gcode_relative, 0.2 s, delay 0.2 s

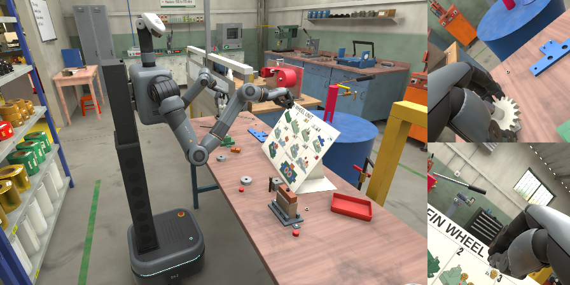R 609 -338 1117, 62 -14 -77, 75 -16 64, 0, tips 17 42 123, 24 53 125, 6 50 124, -13 41 61. L 498 170 993, 1 0 -100, -100 7 -1, 47, tips 17 -14 123, 26 -77 125, 6 -77 125, -14 -43 56. Base. Camera -116 -1242 1485, 32 84 -44, 93 -37 -3

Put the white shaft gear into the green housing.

T2 G91 G1 X-19.1 Y-34.8 Z-24.3 A0.0 B0.0 C0.0 S32.2
T2 M100 (thumb) -0.2 1.5 1.0
T2 M100 (index) 0.0 -1.1 0.1
